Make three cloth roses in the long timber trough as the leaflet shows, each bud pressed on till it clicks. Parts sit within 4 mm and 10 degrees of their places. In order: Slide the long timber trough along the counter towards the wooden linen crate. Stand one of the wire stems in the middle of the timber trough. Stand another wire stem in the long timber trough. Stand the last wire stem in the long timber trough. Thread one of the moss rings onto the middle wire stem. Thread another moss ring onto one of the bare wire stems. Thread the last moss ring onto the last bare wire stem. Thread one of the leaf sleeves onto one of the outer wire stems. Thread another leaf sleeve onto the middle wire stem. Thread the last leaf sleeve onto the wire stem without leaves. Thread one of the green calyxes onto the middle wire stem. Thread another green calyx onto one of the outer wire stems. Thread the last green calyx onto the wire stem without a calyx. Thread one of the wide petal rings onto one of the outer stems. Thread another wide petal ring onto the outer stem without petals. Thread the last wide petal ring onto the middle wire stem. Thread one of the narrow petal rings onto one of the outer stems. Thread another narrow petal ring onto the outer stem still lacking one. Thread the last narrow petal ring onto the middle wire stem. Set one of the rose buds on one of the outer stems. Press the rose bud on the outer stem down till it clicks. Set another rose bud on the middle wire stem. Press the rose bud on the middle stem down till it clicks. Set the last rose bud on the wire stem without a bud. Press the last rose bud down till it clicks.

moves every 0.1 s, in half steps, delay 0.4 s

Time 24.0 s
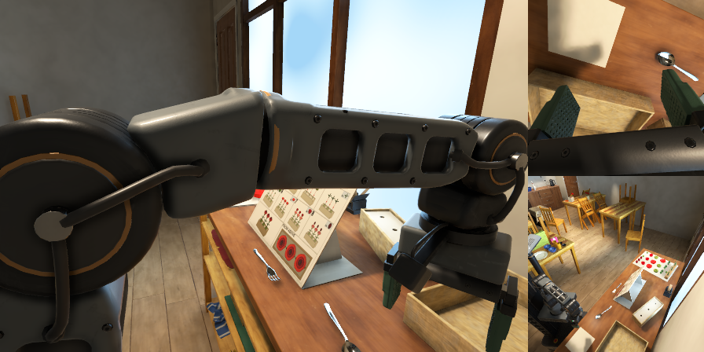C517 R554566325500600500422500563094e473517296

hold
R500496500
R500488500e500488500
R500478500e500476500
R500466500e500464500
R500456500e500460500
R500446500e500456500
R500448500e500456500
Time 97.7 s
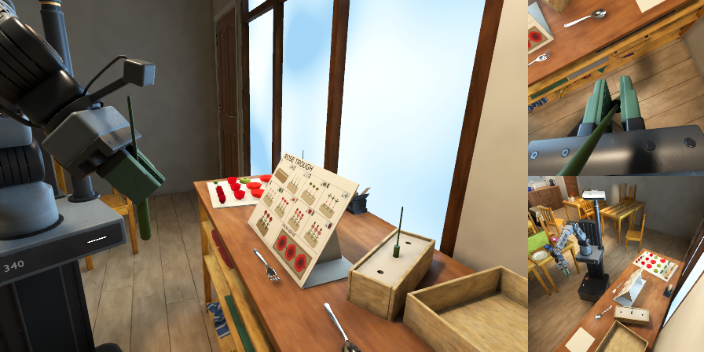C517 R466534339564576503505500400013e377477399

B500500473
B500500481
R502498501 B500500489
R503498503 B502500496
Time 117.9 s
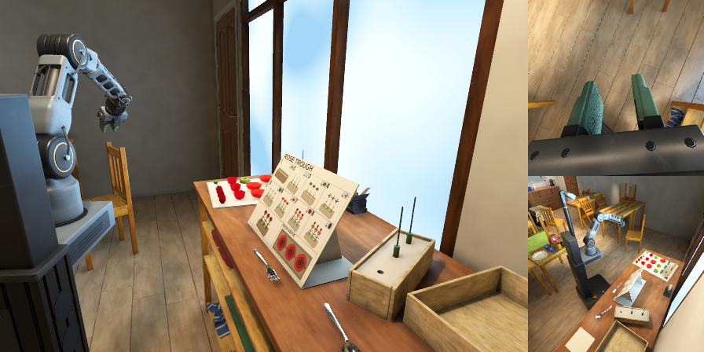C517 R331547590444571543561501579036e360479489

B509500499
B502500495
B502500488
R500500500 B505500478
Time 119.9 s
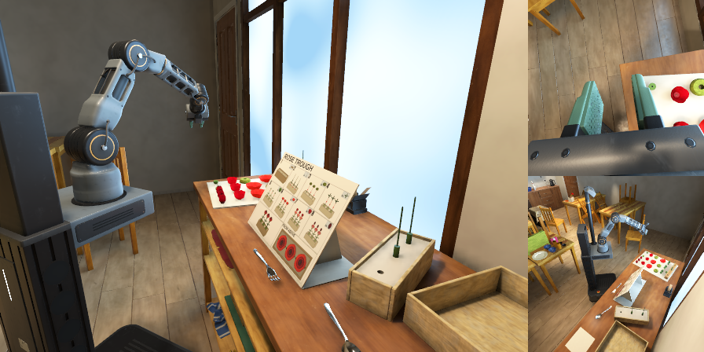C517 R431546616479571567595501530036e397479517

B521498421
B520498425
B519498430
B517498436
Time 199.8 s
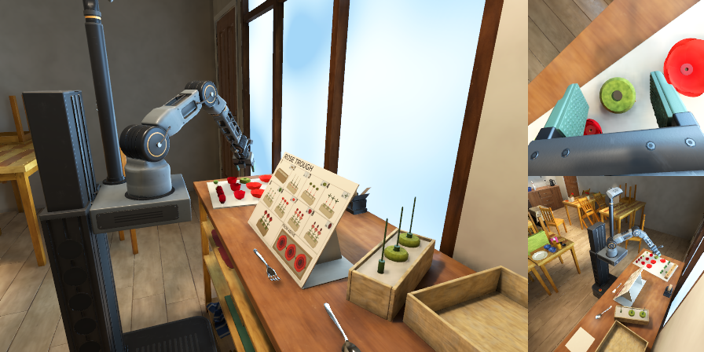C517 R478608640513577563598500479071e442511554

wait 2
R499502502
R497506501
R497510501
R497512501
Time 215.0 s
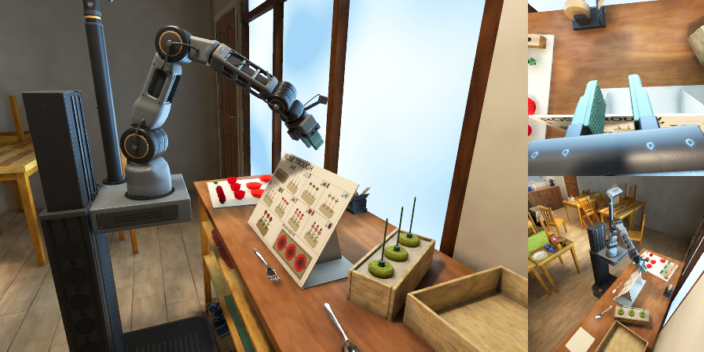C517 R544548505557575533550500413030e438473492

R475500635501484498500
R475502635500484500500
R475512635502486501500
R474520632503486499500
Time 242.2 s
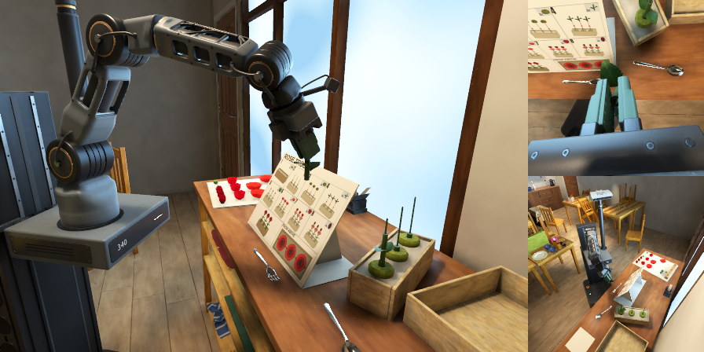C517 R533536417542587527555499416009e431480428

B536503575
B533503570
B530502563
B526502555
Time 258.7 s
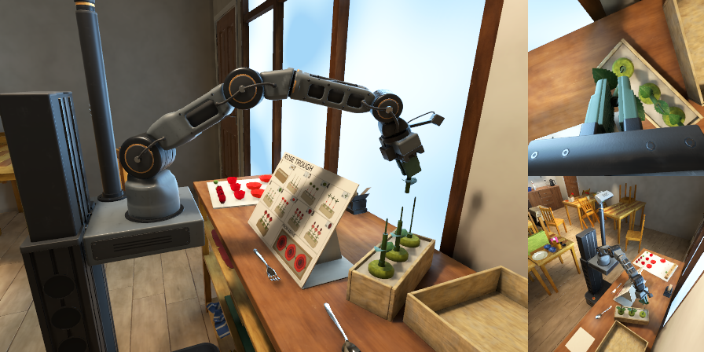C517 R600556444549587508517499402010e491503447

R512506499
hold
hold
hold
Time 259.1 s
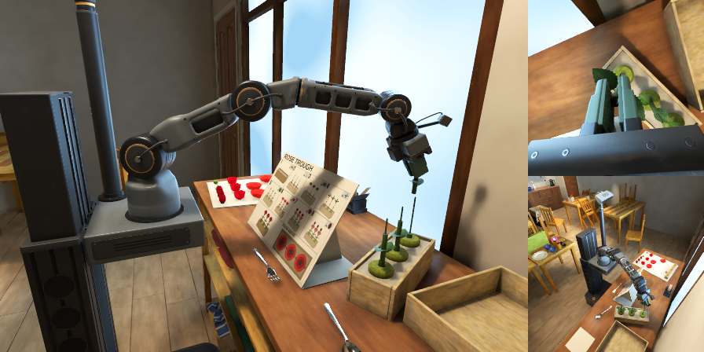C517 R605557444549587508517500402010e496512446

hold
R500504500
R500506500
R500508500
R500510500
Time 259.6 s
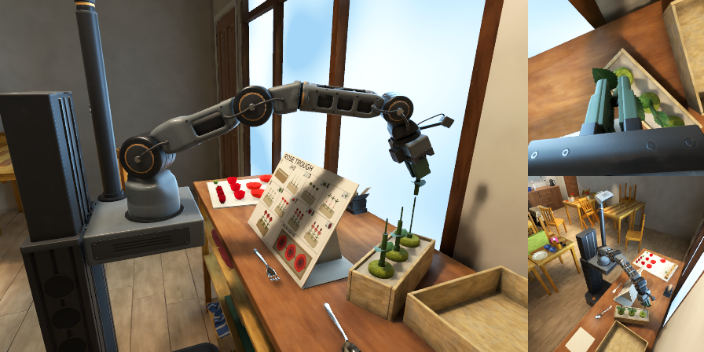C517 R606558444549587508517500402010e496513446

R498510499
R498508499
R500504500
hold
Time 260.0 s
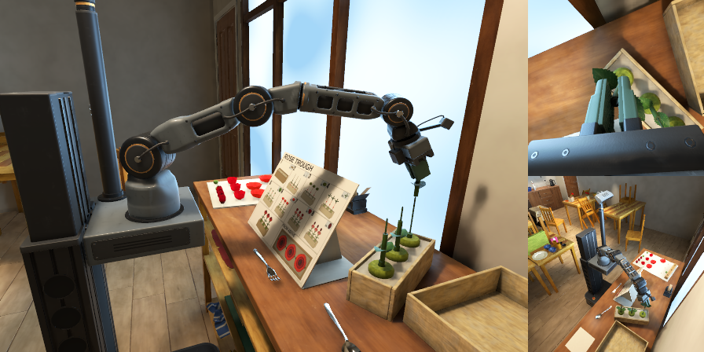C517 R606559444549587508517499402010e496514446

hold
hold
R500518500
R500540500
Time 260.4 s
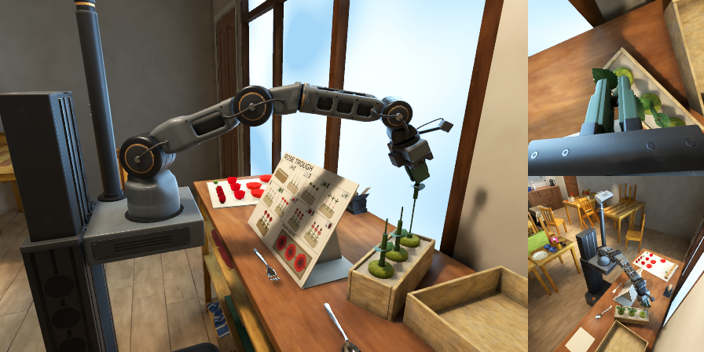C517 R606561444549587508517500402010e496513446

R500556500
R500558500
R498560499
R498560499
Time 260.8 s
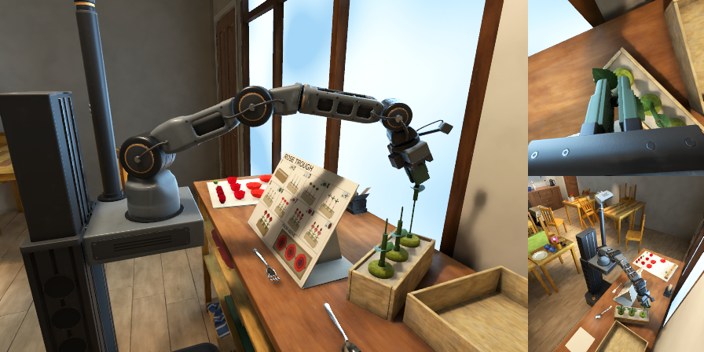C517 R606564444549587508517500402010e497514446

R500554500
R500550500
R500540500
R500528500501500498519
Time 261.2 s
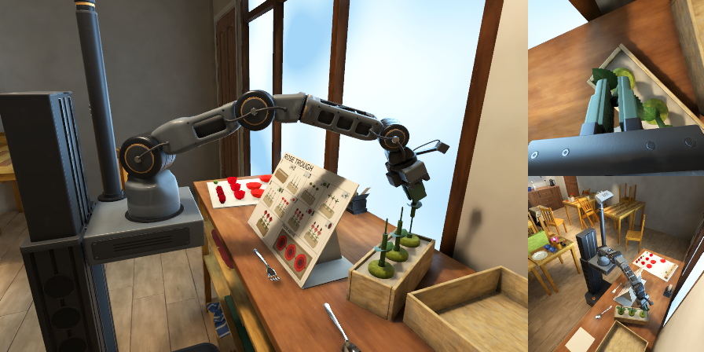C517 R606577444549587508517500402010e498517446

R500514500
R500504500500500500500
hold
hold
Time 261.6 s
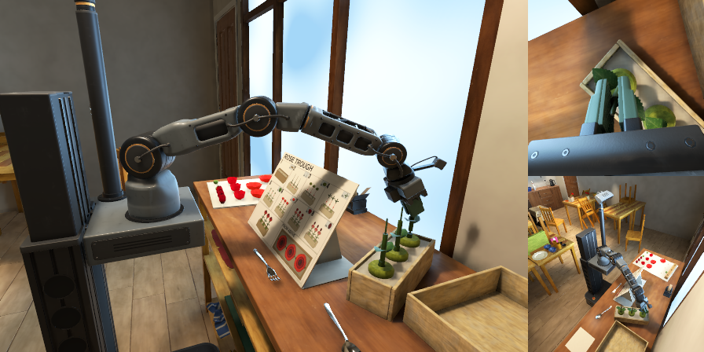C517 R606585444549587509517500402010e499520446

hold
hold
hold
R484480496
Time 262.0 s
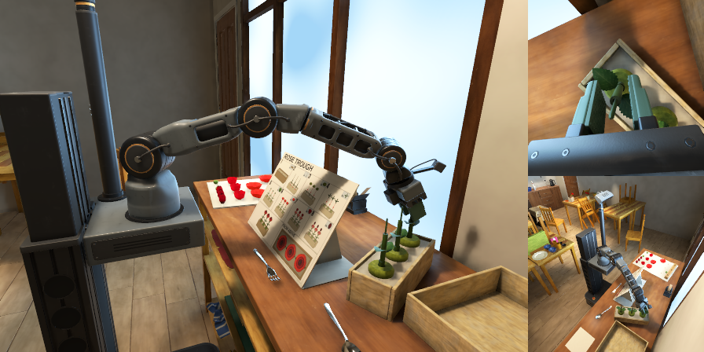C517 R606586444549587509517500402029e499520446

R467460494
R453444495500498500500
R447442501501496503514
R440438511500490504500
R427432522499482506500
R413426540497474510500
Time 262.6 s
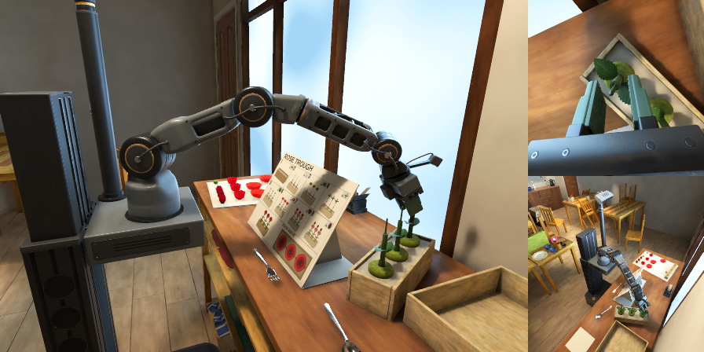C517 R600579444550586509518500402029e494510446

R404422553496466512500
R397426565496462512500
R394434575495458513500
R394450584495458513500
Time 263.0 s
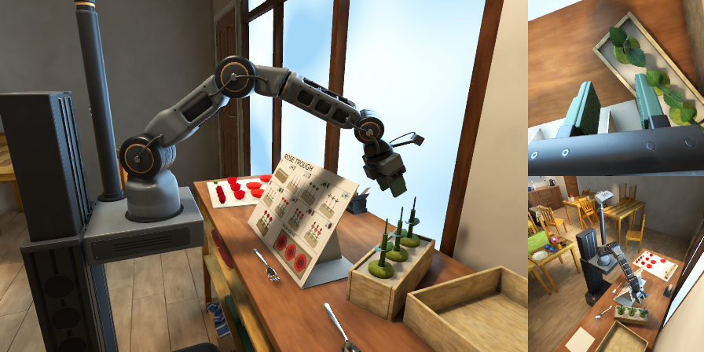C517 R588567447546588513527500404043e486497447

R395464591493458512500
R394476597492458511500
R396484601492458511500
R400494603492460511500
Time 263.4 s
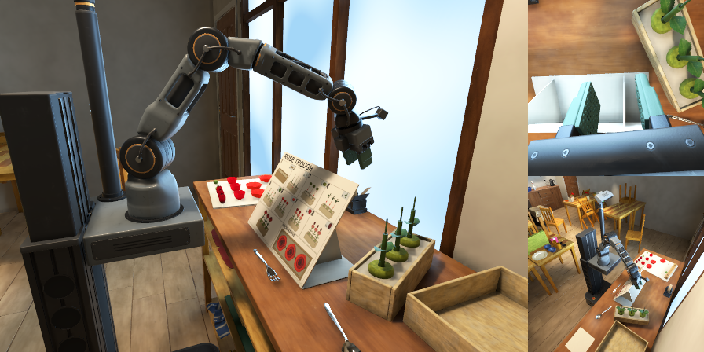C517 R567552460535591520552499414043e470481451

R400500603490460510500
R402500604491460509500
R402500604491460509500
R403502602489460508500
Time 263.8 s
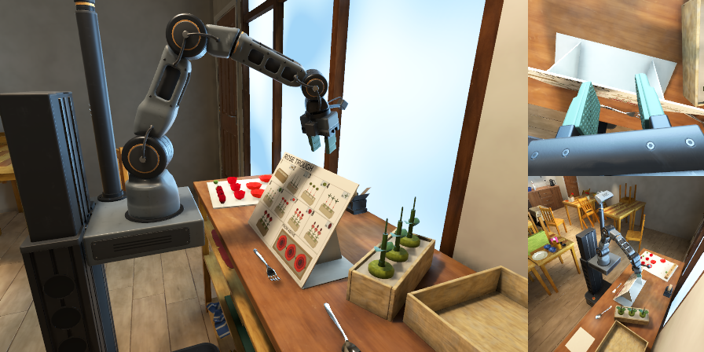C517 R543548483520595523576499435043e453472457

R403502602490460506500
R403506605490460506500
R406512604488460505500
R409524603486458504500
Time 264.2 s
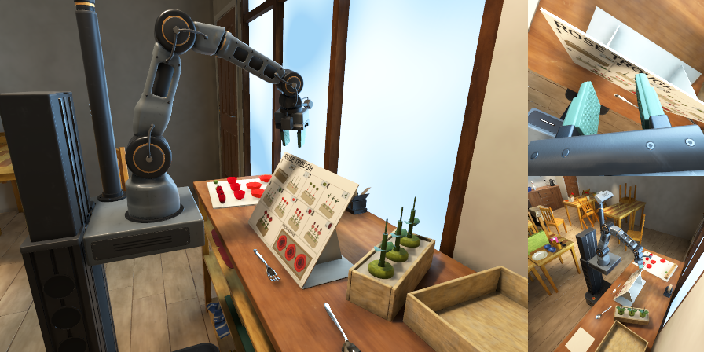C517 R522548504509598520591499459043e444470461

R411532604487458502500
R414542602487460502500
R419552602488460501500
R422564599488460501500
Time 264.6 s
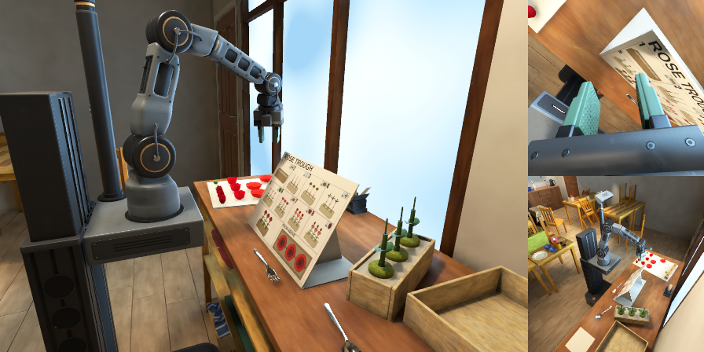C517 R503550526502599512599499487043e441470467

R428570597489460499500
R430576597489460499500
R433578596490460497500
R433580596490460497500
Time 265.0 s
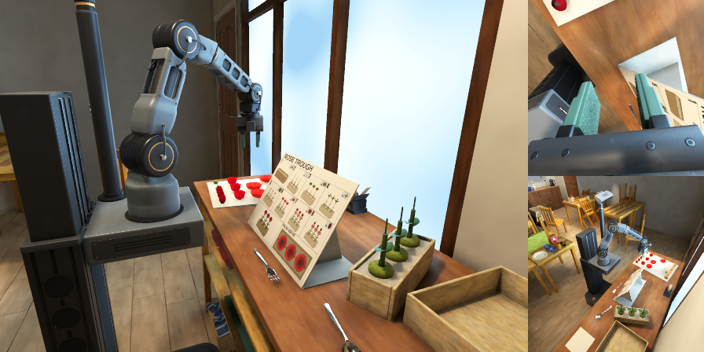C517 R485561546500600503599500516043e443474480

R433580596491460495500
R432580598490460493500
R433580596490460493500
R433580596492460494500
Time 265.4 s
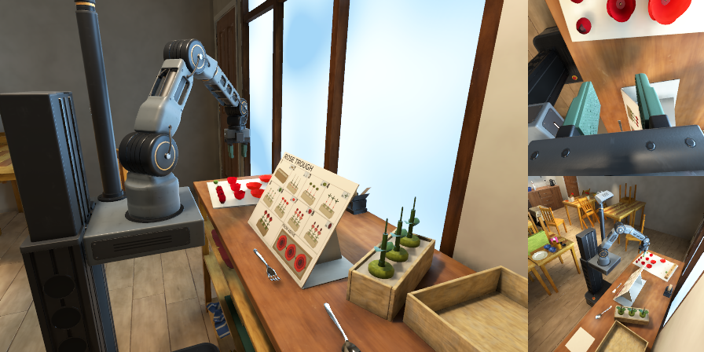C517 R471576565502600495590500543043e443485498

R434580594492462494500
R441578586495466493500
R450572573495470493500
R466560552498478495500
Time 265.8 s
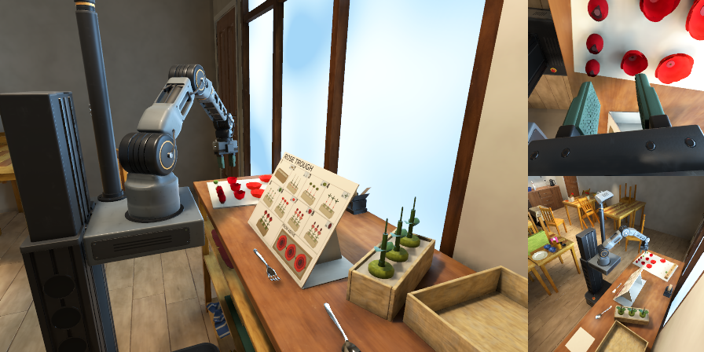C517 R457593585509599489575500566043e438503517

R479548532499486497500
R490528515
hold
hold
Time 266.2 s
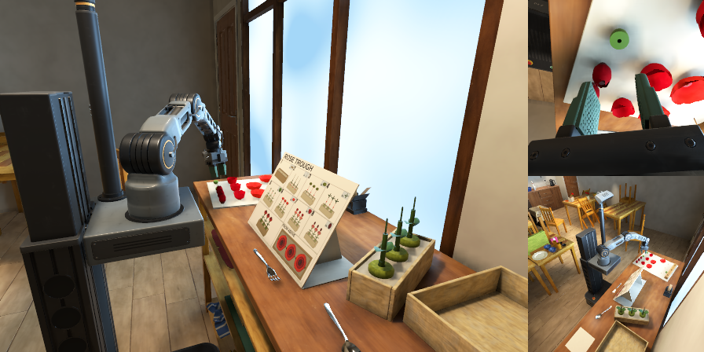C517 R447607600516598487560501580043e432525528

hold
R501516503
R503532506
R503540506
R503540504
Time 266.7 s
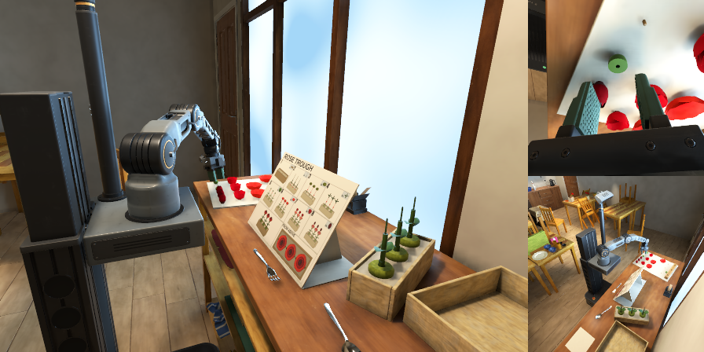C517 R446611601517598488557500582043e431529529

R500536500
R500532500
R500518500
hold
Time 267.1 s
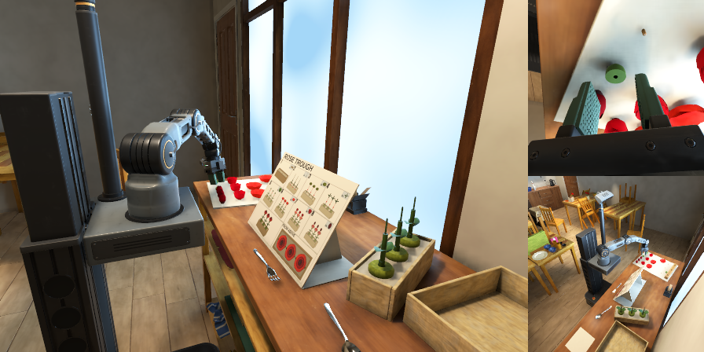C517 R446617602517598488557500582043e432536530

hold
R500500500501500498460
R500500500500500500460
R500500500500500500460
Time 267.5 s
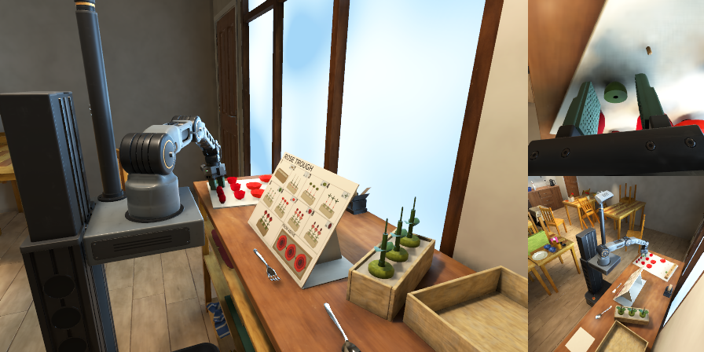C517 R446622602517598488557500582043e432540530

hold
R500500500500500500467
hold
hold
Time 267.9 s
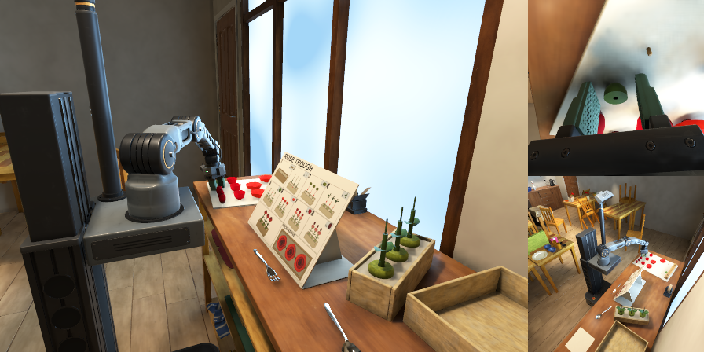C517 R446622602517598488557500582037e432540530

hold
hold
hold
hold
R500476500
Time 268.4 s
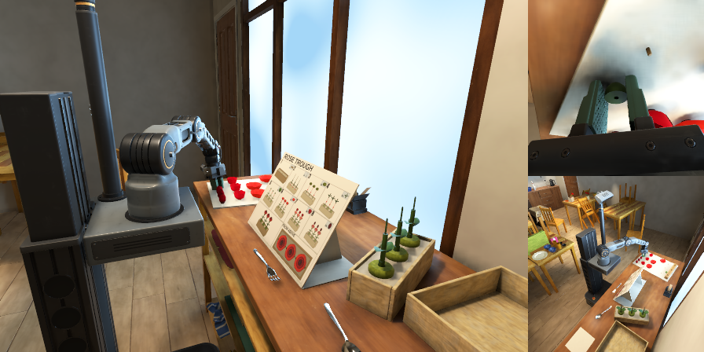C517 R446622602517598488557500582024e432540530

R502452496
R510434485
R524434468
R544428447
R557424426500502500500
R567422413
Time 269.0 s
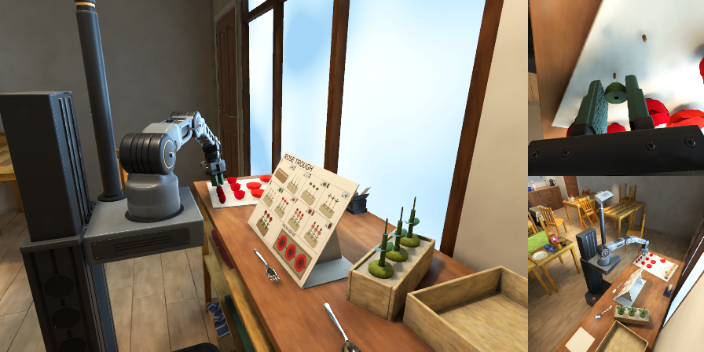C517 R447614601517598488557500582024e432531529

R569426408498502499500
R571428409
R571426409497502501500
R571426409497504501500
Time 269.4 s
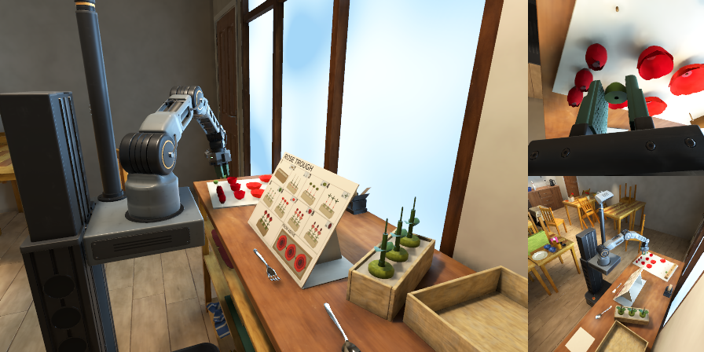C517 R458599588517598489558499581024e437508520

R573426410
R573426410498502499500
R572426411498502499500
R570428411
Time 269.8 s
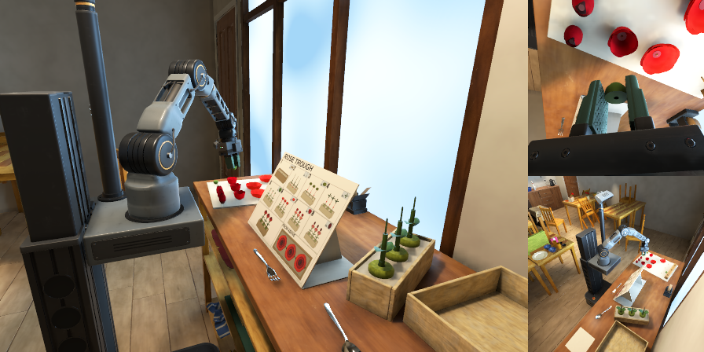C517 R473584569516598488559500581024e442490505

R572428411500502500500
R573426410500504500500
R573426410
R576430409498502499500
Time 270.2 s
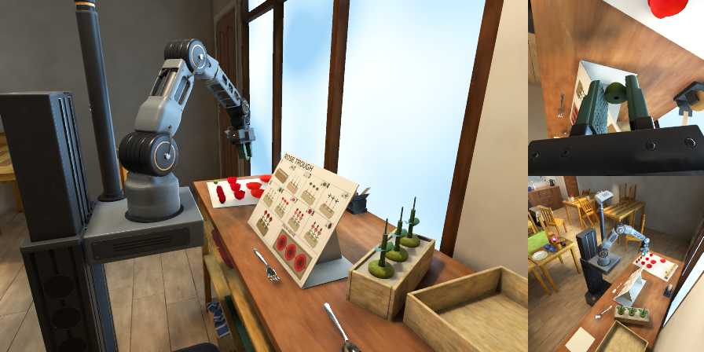C517 R488568550516598488560500580024e445479489

R577436407498502499500
R579446404
R582458401498502499500
R584472397
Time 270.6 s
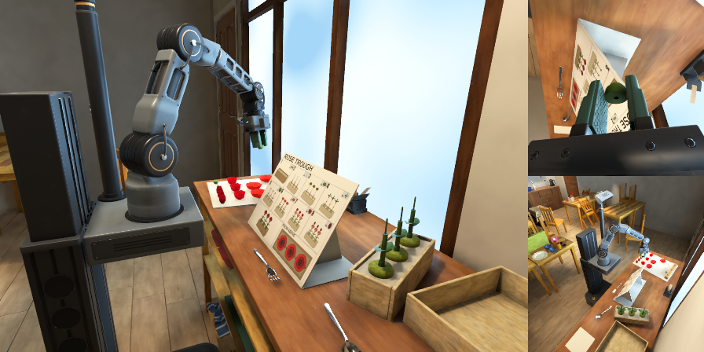C517 R503553532516598488562500579024e444473476

R587486397498502499500
R588498395500504500500
R588512395
R588522395498502499500
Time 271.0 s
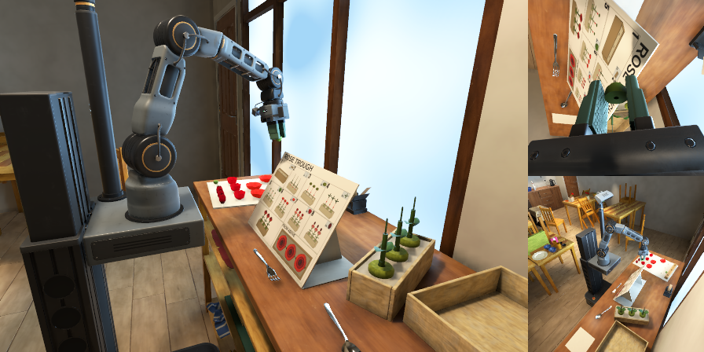C517 R519544511516598487563500578024e446472468

R587526397
R587528397498502499500
R588530395
R588530395499502497500
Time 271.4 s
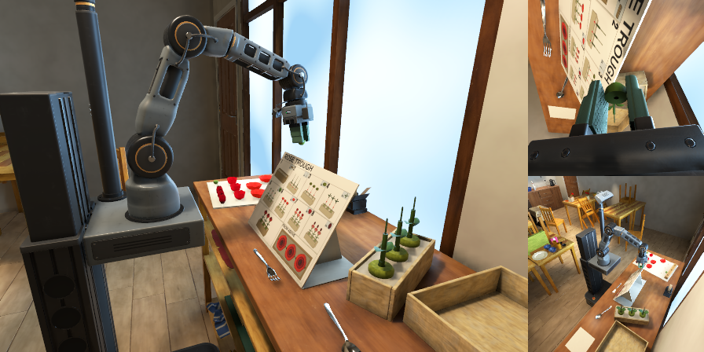C517 R537546489515598487564500577024e453473464

R587530397499502497500
R587530397
R588530395500502500500
R589530393
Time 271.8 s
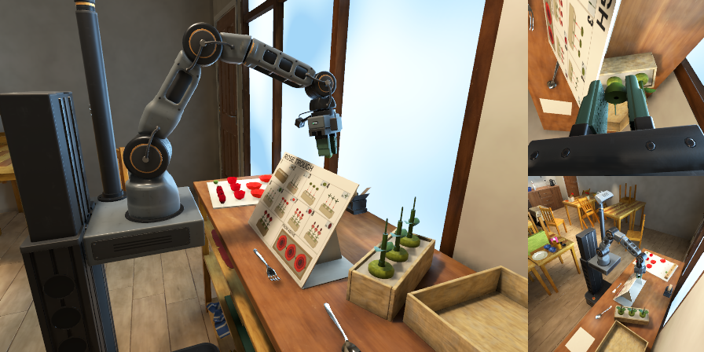C517 R555552467515598487565500576024e466479459

R586532394499502497500
R579532404499502497500
R568532419
R552532441498502499500
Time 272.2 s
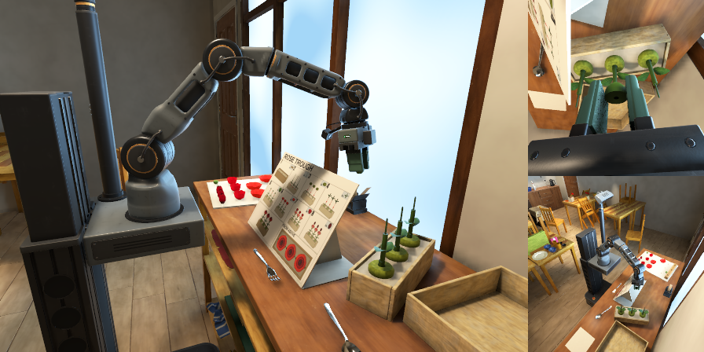C517 R572558446515598487566500575024e481491452

R534530462
R518518480
hold
hold
